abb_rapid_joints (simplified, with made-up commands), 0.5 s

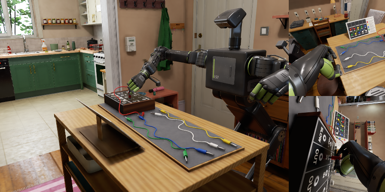R joints 105 66 -115 114 36 -27 8, 570 -254 99, 71 -25 -66, 43 89 14, 2, tips 13 34 106, 18 57 108, 7 45 63, -10 43 56, -22 42 51. L joints 93 97 -73 100 116 -67 15, 407 433 203, 4 -51 -86, -100 -3 -3, 12, tips 17 -28 106, 17 -67 108, 7 -44 74, -10 -40 66, -22 -39 59. Torso joints 337. Base. Camera 1120 924 450, -47 -84 -27, -87 49 -3
T_ROB_R: MoveAbsJ [105.2,65.7,-114.8,114.1,35.5,-27.0,8.4], v10, fine, tool0;
T_ROB_R: g_MoveTo 1.8;
T_ROB_R: Set_thumb [13.1,34.0,106.3];
T_ROB_R: Set_index [18.4,56.7,108.0];
T_ROB_R: Set_middle [6.7,45.0,62.9];
T_ROB_R: Set_ring [-10.4,42.5,55.9];
T_ROB_R: Set_little [-21.8,41.9,50.8];
T_ROB_L: MoveAbsJ [93.2,97.3,-73.2,100.1,115.5,-67.0,14.6], v10, fine, tool0;
T_ROB_L: g_MoveTo 12.3;
T_ROB_L: Set_thumb [17.4,-27.8,106.2];
T_ROB_L: Set_index [17.3,-66.6,107.8];
T_ROB_L: Set_middle [6.5,-43.5,74.0];
T_ROB_L: Set_ring [-9.6,-39.8,65.6];
T_ROB_L: Set_little [-21.7,-39.3,59.1];
Set_torso [337.4];
Set_base [0.0,0.0,0.0];

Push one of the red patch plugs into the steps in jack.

T_ROB_R: MoveAbsJ [104.8,64.1,-116.7,111.4,39.9,-25.2,6.7], v40, fine, tool0;
T_ROB_R: g_MoveTo 0.0;
T_ROB_R: Set_thumb [19.9,52.5,95.7];
T_ROB_R: Set_index [22.5,38.7,96.4];
T_ROB_R: Set_middle [6.7,44.5,63.2];
T_ROB_R: Set_ring [-10.5,42.2,56.1];
T_ROB_R: Set_little [-21.4,41.9,50.7];
T_ROB_L: MoveAbsJ [93.2,97.1,-73.1,99.9,115.5,-67.1,14.7], v10, fine, tool0;
T_ROB_L: g_MoveTo 12.4;
T_ROB_L: Set_thumb [17.3,-27.6,106.2];
T_ROB_L: Set_index [17.2,-66.6,107.8];
T_ROB_L: Set_middle [6.5,-43.7,73.4];
T_ROB_L: Set_little [-21.4,-39.4,58.4];
Set_base [-0.1,-0.2,0.0];
